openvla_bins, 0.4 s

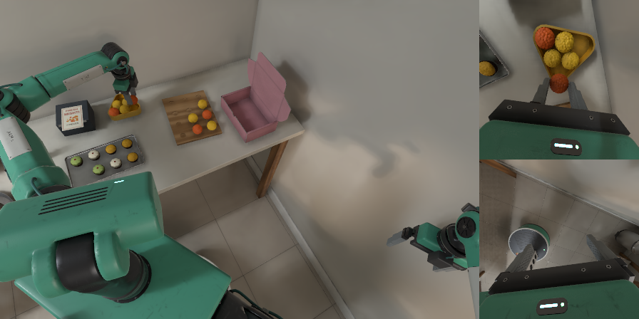R 444 242 673, -9 51 86, 86 47 -19, 110. L -453 -261 1109, -8 50 86, 9 -86 50, 39. Base. Camera 1785, 9 -51 -86

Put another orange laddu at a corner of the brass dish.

128 128 128 128 128 128 255 127 128 127 128 128 128 88 128 128 128
